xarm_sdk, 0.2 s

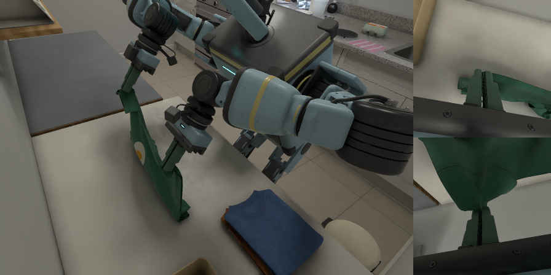R 503 -121 255, 58 0 -81, 1 100 1, 3. L 518 161 188, 56 -1 -83, -1 -100 0, 4. Base. Camera 697 536 626, -47 -61 -65, -82 57 6
right.set_servo_cartesian([503.2, -120.9, 254.8, 179.6, 35.7, 179.3])
right.set_gripper_position(24)
left.set_servo_cartesian([518.2, 161.4, 187.9, 180.0, -33.9, -0.7])
left.set_gripper_position(32)
base.move(0.0, 0.0, 0.0)

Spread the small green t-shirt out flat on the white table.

right.set_servo_cartesian([508.2, -121.0, 254.7, 179.6, 35.7, 179.3])
right.set_gripper_position(29)
left.set_servo_cartesian([522.8, 161.2, 187.8, 180.0, -33.9, -0.7])
left.set_gripper_position(34)
base.move(-4.0, 0.0, 0.0)
